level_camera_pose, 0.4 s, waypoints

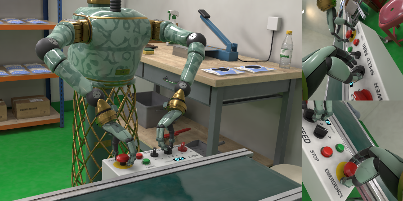R -60 473 1028, 6 100 -4, 77 -7 -63, 42, tips 13 11 105, 18 66 106, 4 65 105. L 72 467 1128, 14 96 -25, 64 10 76, 24, tips 12 -21 105, 18 -57 105, 4 -58 105. Camera 1236, 1 27 96, 100 -4 0
R485618507506600496577493437042t500500500i500500500m500500500 L518617532514596475564510576024t500500500i500500500m500500500

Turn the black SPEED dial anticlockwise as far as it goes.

R485618507506600496577493437029t500504500i500489500m500495500 Lt500500499
